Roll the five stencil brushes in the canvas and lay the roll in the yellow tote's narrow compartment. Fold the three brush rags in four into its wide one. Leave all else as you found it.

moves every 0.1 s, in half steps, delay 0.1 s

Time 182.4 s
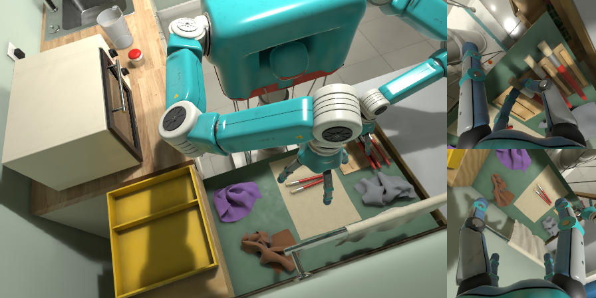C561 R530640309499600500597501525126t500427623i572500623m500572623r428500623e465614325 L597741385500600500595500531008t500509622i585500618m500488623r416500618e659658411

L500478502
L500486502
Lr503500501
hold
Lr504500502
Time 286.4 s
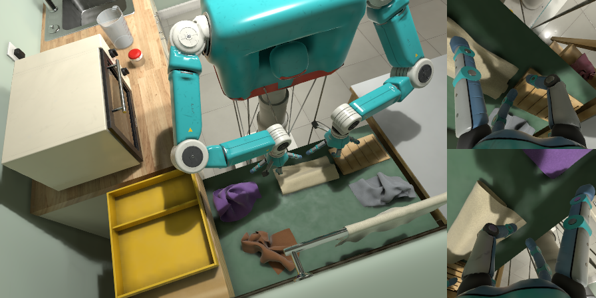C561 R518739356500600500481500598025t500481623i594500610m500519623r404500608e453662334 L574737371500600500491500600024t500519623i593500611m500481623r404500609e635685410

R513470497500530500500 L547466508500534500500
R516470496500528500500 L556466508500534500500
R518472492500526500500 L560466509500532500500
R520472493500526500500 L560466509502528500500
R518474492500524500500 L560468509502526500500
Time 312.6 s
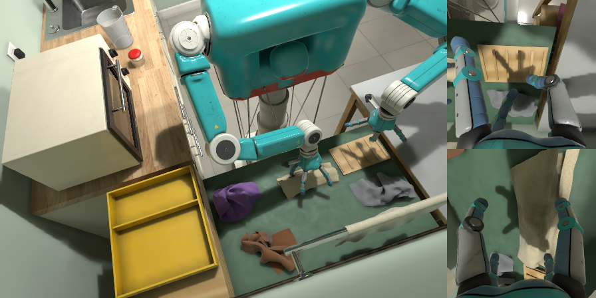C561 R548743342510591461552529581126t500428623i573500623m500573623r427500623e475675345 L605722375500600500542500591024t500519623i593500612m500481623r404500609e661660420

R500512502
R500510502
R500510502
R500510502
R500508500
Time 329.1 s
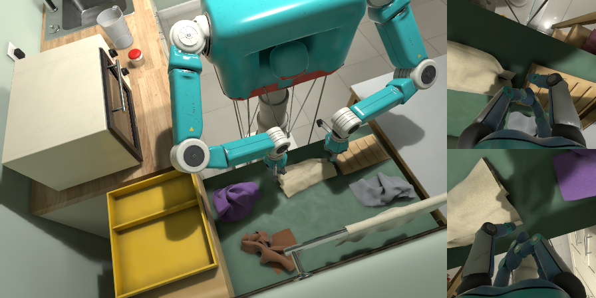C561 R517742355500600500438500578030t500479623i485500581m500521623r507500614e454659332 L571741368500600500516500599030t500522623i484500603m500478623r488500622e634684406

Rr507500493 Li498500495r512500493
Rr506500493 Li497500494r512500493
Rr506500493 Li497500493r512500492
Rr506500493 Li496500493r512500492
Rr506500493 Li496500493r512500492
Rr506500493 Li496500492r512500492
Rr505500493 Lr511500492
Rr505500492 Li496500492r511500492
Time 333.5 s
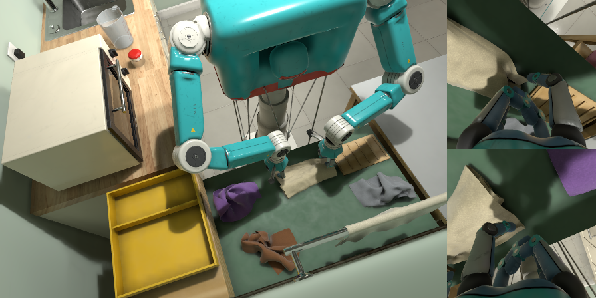C561 R518747355500600500452500588030t500478623i483500577m500521623r512500598e454664335 L566746365500600500491500600030t500522623i483500577m500478623r512500598e626689406

hold
hold
hold
hold
hold
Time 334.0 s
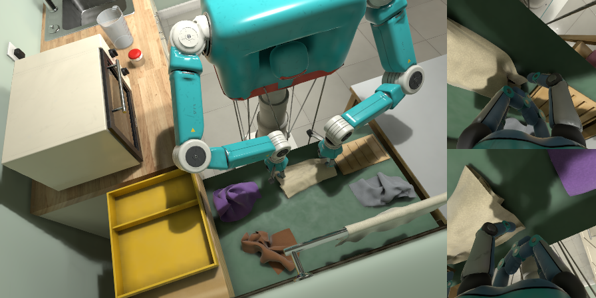C561 R518747355500600500452500588030t500478623i483500577m500521623r512500598e454664335 L566746365500600500491500600030t500522623i483500577m500478623r512500598e626689406

hold
hold
hold
hold
hold
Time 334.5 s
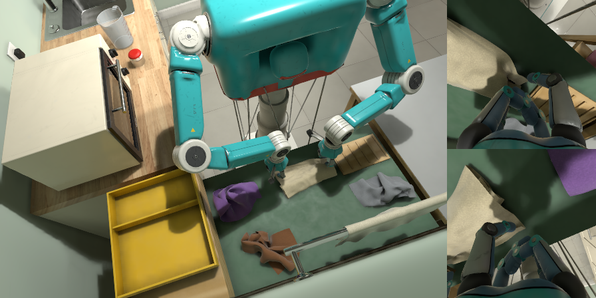C561 R518747355500600500452500588030t500478623i483500577m500521623r512500598e454664335 L566746365500600500491500600030t500522623i483500577m500478623r512500598e626689406

hold
hold
hold
hold
hold
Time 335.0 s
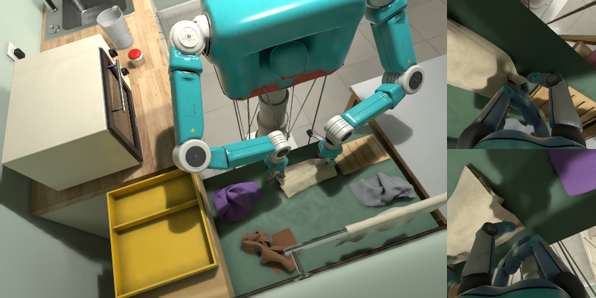C561 R518747355500600500452500588030t500478623i483500577m500521623r512500598e454664335 L566746365500600500491500600030t500522623i483500577m500478623r512500598e626689406

hold
hold
hold
hold
hold
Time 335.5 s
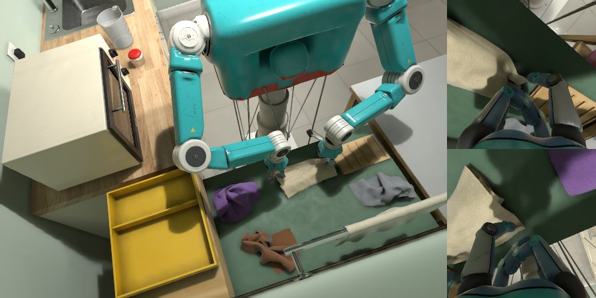C561 R518747355500600500452500588030t500478623i483500577m500521623r512500598e454664335 L566746365500600500491500600030t500522623i483500577m500478623r512500598e626689406

hold
hold
hold
hold
hold
hold
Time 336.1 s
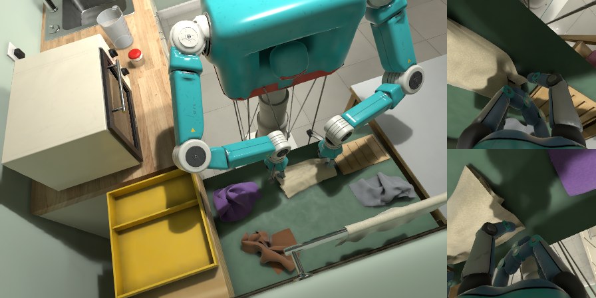C561 R518747355500600500452500588030t500478623i483500577m500521623r512500598e454664335 L566746365500600500491500600030t500522623i483500577m500478623r512500598e626689406

hold
hold
hold
hold
hold
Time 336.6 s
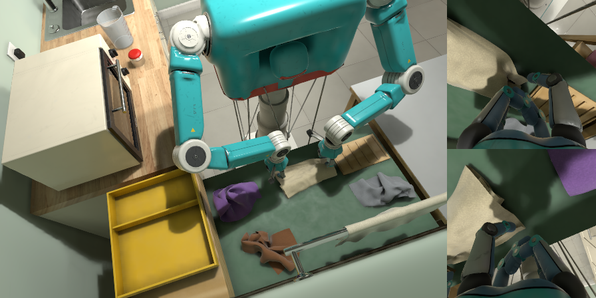C561 R518747355500600500452500588030t500478623i483500577m500521623r512500598e454664335 L566746365500600500491500600030t500522623i483500577m500478623r512500598e626689406

hold
hold
hold
hold
hold
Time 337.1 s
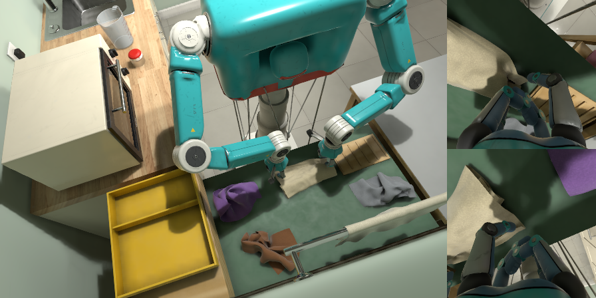C561 R518747355500600500452500588030t500478623i483500577m500521623r512500598e454664335 L566746365500600500491500600030t500522623i483500577m500478623r512500598e626689406

hold
hold
hold
hold
hold
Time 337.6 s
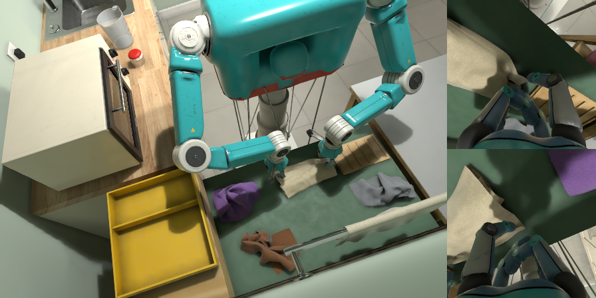C561 R518747355500600500452500588030t500478623i483500577m500521623r512500598e454664335 L566746365500600500491500600030t500522623i483500577m500478623r512500598e626689406

hold
hold
hold
hold
hold
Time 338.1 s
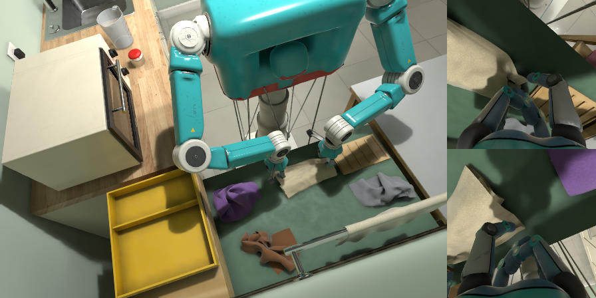C561 R518747355500600500452500588030t500478623i483500577m500521623r512500598e454664335 L566746365500600500491500600030t500522623i483500577m500478623r512500598e626689406

hold
hold
hold
hold
hold
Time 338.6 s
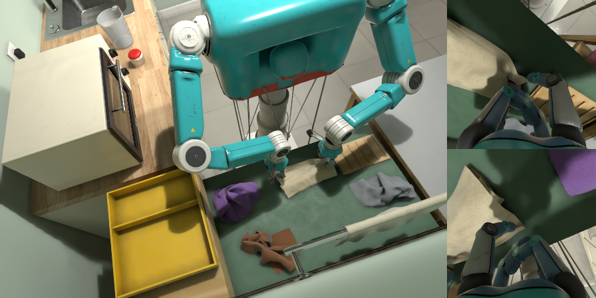C561 R518747355500600500452500588030t500478623i483500577m500521623r512500598e454664335 L566746365500600500491500600030t500522623i483500577m500478623r512500598e626689406

hold
hold
hold
hold
hold
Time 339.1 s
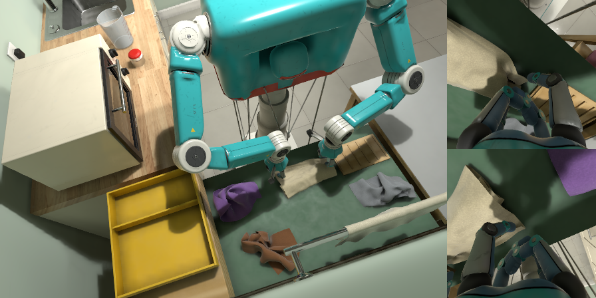C561 R518747355500600500452500588030t500478623i483500577m500521623r512500598e454664335 L566746365500600500491500600030t500522623i483500577m500478623r512500598e626689406

hold
hold
hold
hold
hold
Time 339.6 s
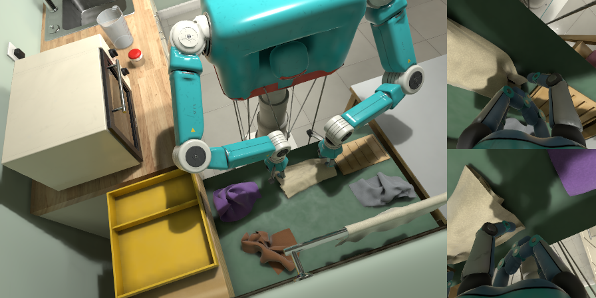C561 R518747355500600500452500588030t500478623i483500577m500521623r512500598e454664335 L566746365500600500491500600030t500522623i483500577m500478623r512500598e626689406

hold
hold
hold
hold
hold
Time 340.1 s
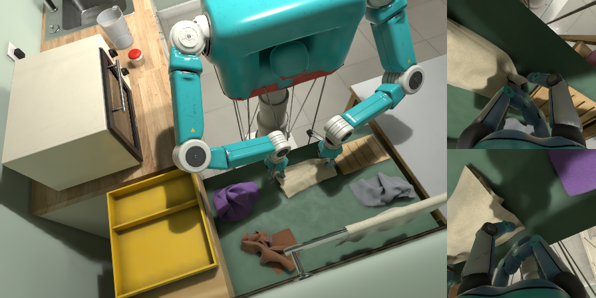C561 R518747355500600500452500588030t500478623i483500577m500521623r512500598e454664335 L566746365500600500491500600030t500522623i483500577m500478623r512500598e626689406

hold
hold
hold
hold
hold
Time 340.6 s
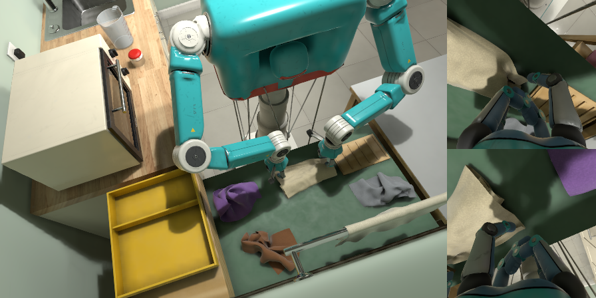C561 R518747355500600500452500588030t500478623i483500577m500521623r512500598e454664335 L566746365500600500491500600030t500522623i483500577m500478623r512500598e626689406

hold
hold
hold
hold
hold
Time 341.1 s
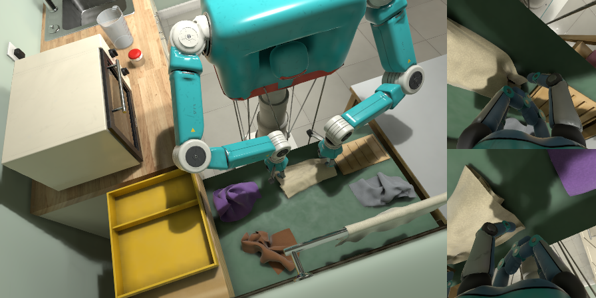C561 R518747355500600500452500588030t500478623i483500577m500521623r512500598e454664335 L566746365500600500491500600030t500522623i483500577m500478623r512500598e626689406

hold
hold
hold
hold
R500502500 L500502500
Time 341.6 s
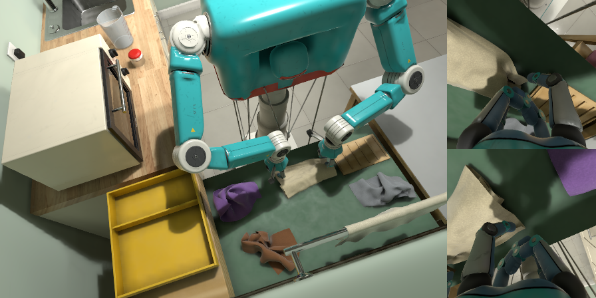C561 R518747355500600500452500588030t500478623i483500577m500521623r512500598e454664335 L566746365500600500491500600030t500522623i483500577m500478623r512500598e626689406

R500504500 L500506500
R500506502 L500508502
R500508502 L500510502
R501510502 L500510502
R502508500 L500510502
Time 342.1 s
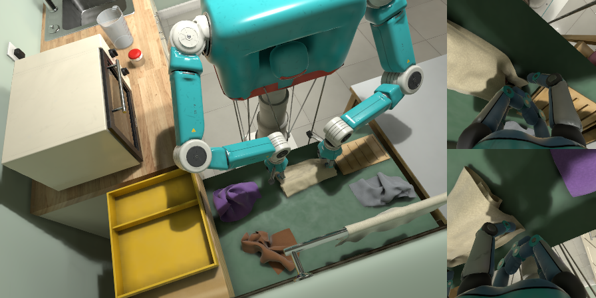C561 R518750355500600500452500588030t500478623i483500577m500521623r512500598e455665336 L566748365500600500491500600030t500522623i483500577m500479623r512500598e625690407

R500506500 L500510502
R500504502 L500508500
R500502502 L500504500
hold
hold
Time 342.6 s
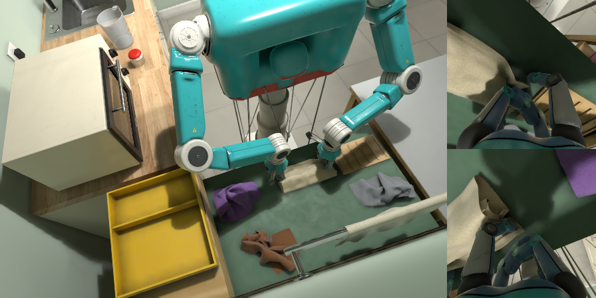C561 R518751355500600500452500588030t500478623i483500577m500521623r512500598e455666336 L566750365500600500491500600028t500522623i483500577m500481622r512500598e625690407

hold
Lt500490501m500506501
Lt500488500m500507500
Lt500487498m500508499
Lt500484494m500510497
Lt500486494m500510496
Lt500489495m500510497
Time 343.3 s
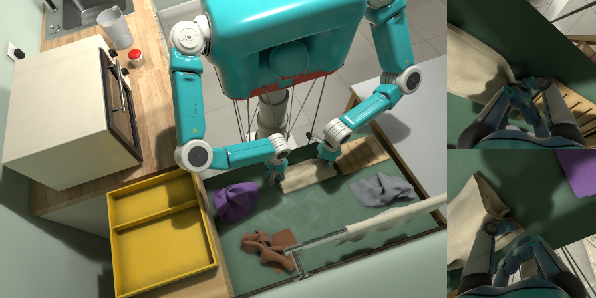C561 R518751355500600500452500588030t500478623i483500577m500521623r512500598e455666336 L566750365500600500491500600002t500505620i483500577m500490621r512500598e625690407

Lt500492495m500510496
Lt500494496
Lt500495496m500511495
hold
Lt500494496m500511494
hold
Lt500493495
hold
Rt500511500m500494500
Rt500513498m500492499
Rt500514498m500492499 Lt500492495
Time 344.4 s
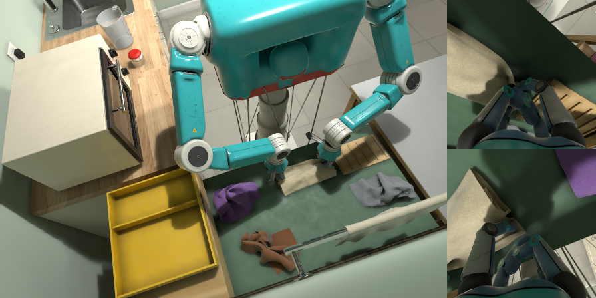C561 R518751355500600500452500588019t500486623i483500577m500518623r512500598e455666336 L566750365500600500491500600000t500505621i483500577m500492622r512500598e625690407

Rt500516495m500491498
Rt500513495m500491497
Rt500509495m500491497
Rt500505496m500490496
Rt500504497
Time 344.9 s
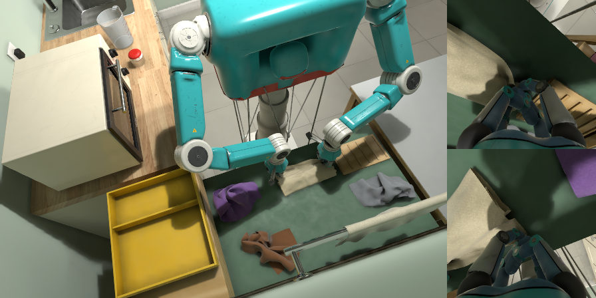C561 R518751355500600500452500588000t500498619i483500577m500510622r512500598e455666336 L566750365500600500491500600000t500504621i483500577m500491622r512500598e625690407

Rt500504497m500490496 Lt500492494
Rm500489495
Rt500505496
Rm500489494
Lt500492495
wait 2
Rt500506495
hold
Rt500507495
Rt500508494
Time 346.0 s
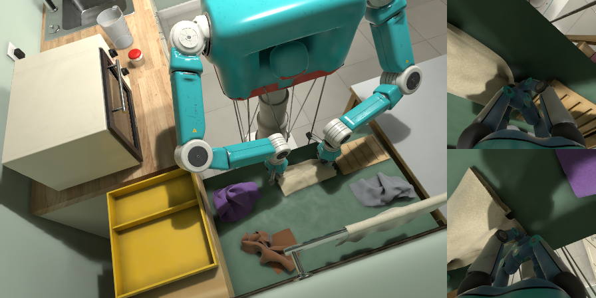C561 R518751355500600500452500588000t500497619i483500577m500509622r512500598e455666336 L566750365500600500491500600000t500504621i483500577m500492622r512500598e625690407

hold
R500496502t500507495 L500496502
R500492502 L499492504
R500490502t500507496 L501490504
R499490504 L501490504
R499488504 L499490506
R499486504 L499488506
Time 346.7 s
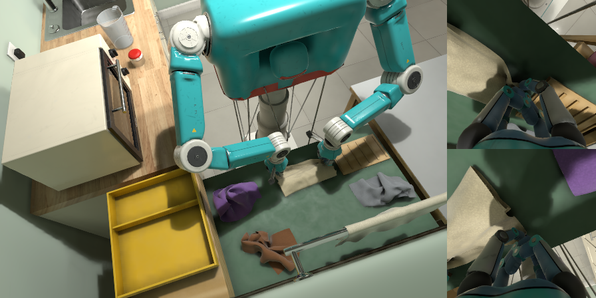C561 R518749355500600500452500588000t500498619i483500577m500509622r512500598e455665335 L566748366500600500491500600000t500504620i483500577m500491622r512500598e626690407

R499488504t500506495 L500486506t500492494
R499488506t500506496 L500486506t500492495
R497488505 L499488506
R497490503t500506495 L501490504
R500490502 L501490504t500493495
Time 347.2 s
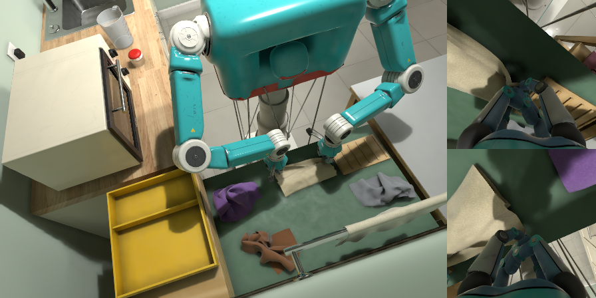C561 R517747356500600500452500588000t500497619i483500577m500509622r512500598e454664335 L566746367500600500491500600000t500504621i483500577m500491622r512500598e627690408

R500490502 L499492504
Rt500507495 L499494504
hold
R500498502
hold
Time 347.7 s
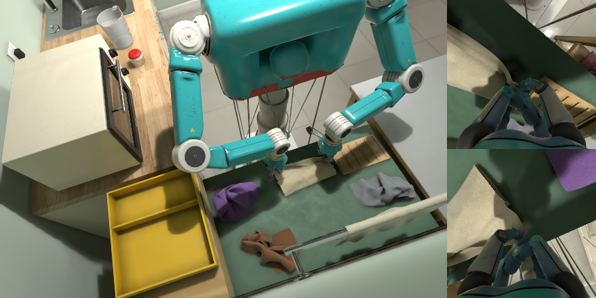C561 R517746356500600500452500588000t500497619i483500577m500509622r512500598e454663335 L566745367500600500491500600000t500504620i483500577m500491622r512500598e627690408

hold
hold
Lt500492495
hold
hold
Rt500507496
hold
Rt500507495
Rt500506495
hold
hold
Rt500507495
hold
Lt500493495
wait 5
Rt500508495
Rt500507495 Lt500493495
hold
hold
Rt500506496 Lt500493495
hold
Rt500507495 Lt500493495
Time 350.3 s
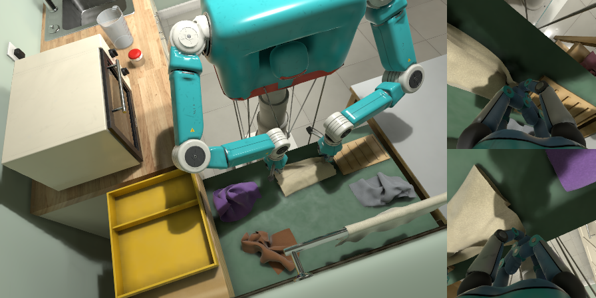C561 R517746356500600500452500588000t500497619i483500577m500509622r512500598e454664335 L566745367500600500491500600000t500502619i483500577m500490622r512500598e627690408

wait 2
Lt500494496
Lt500495497
hold
R500494500 L501494502t500494495
R500492500 L501492504t500494496
R500490498 L501492504
R500488498 L500490506t500494496
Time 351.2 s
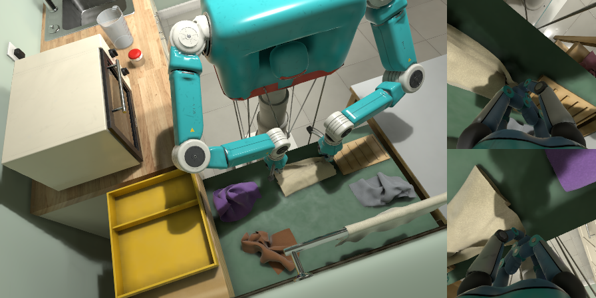C561 R517745356500600500452500588000t500497619i483500577m500509622r512500598e454663334 L567744368500600500491500600000t500501618i483500577m500490623r512500598e627690408

R500488498 L502488507
R501486496 L502488507
R501486496 L502486509
R500486498t500507495 L502486509
R500486498 L502488507e507494496
